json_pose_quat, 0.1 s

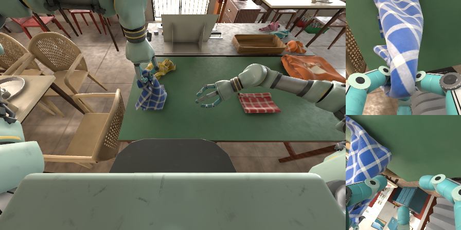R 458 -138 940, -1 78 -62, -99 -9 -11, 49, tips 0 -33 147, 28 16 147, -28 17 147. L 475 108 1066, 0 0 -100, 27 -96 0, 2, tips 0 10 143, 8 -3 142, -8 -3 142. Base. Head 0 58. Camera 95 -1 1388, 53 0 -85, 0 -100 0
{"right": {"position": [0.458, -0.138, 0.940], "rotation": [0.327, -0.680, 0.589, 0.288], "gripper": 0.049, "thumb": [0.000, -0.033, 0.147], "index": [0.028, 0.016, 0.147], "middle": [-0.028, 0.017, 0.147]}, "left": {"position": [0.475, 0.108, 1.066], "rotation": [0.001, -0.991, -0.136, 0.000], "gripper": 0.002, "thumb": [0.000, 0.010, 0.143], "index": [0.008, -0.003, 0.142], "middle": [-0.008, -0.003, 0.142]}, "base": [0.000, 0.000, 0.000], "head": [-0.001, 1.012]}

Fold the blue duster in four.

{"right": {"thumb": [0.000, -0.032, 0.147], "index": [0.028, 0.017, 0.147], "middle": [-0.028, 0.016, 0.147]}, "left": {"position": [0.465, 0.097, 1.113], "rotation": [0.001, -0.996, -0.092, 0.000], "gripper": 0.020, "thumb": [0.000, -0.011, 0.128], "index": [-0.020, 0.011, 0.118], "middle": [0.019, 0.011, 0.119]}, "head": [-0.003, 1.010]}
